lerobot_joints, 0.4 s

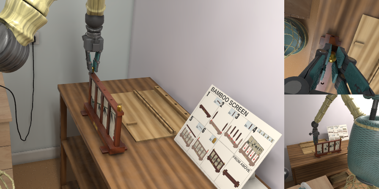R joints 142 15 11 118 -37 -31 -12, 647 -220 234, -1 0 -100, 70 -71 0, 13. Torso joints 738. Base. Camera -718 -955 849, 85 30 -43, 37 -92 10
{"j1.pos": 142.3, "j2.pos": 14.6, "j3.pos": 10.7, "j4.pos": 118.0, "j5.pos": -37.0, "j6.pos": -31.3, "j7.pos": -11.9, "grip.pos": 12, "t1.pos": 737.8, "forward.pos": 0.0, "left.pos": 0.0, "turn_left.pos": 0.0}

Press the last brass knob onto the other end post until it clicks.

{"j1.pos": 141.7, "j2.pos": 14.3, "j3.pos": 10.5, "j4.pos": 118.0, "j5.pos": -37.1, "j6.pos": -30.6, "j7.pos": -11.7, "grip.pos": 0, "t1.pos": 737.8, "forward.pos": 0.0, "left.pos": 0.0, "turn_left.pos": 0.0}
